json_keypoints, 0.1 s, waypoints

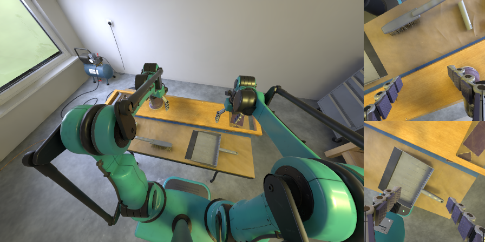R 497 -146 274, -1 0 -100, 20 -98 0, 95. L 531 269 260, 1 0 -100, 22 98 0, 93. Camera 45 16 856, 56 12 -82, 22 -98 0
{"right": {"points": [498.4, -145.6, 394.2, 485.4, -89.8, 274.2, 508.0, -202.4, 274.3]}, "left": {"points": [529.8, 269.9, 379.9, 543.6, 324.7, 259.8, 518.8, 214.2, 260.0]}}

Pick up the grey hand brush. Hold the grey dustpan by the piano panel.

{"right": {"points": [477.9, -160.3, 359.8, 448.6, -118.5, 240.1, 498.2, -206.6, 239.8]}, "left": {"points": [481.2, 296.6, 351.4, 509.6, 338.0, 231.2, 457.2, 251.3, 231.7]}}
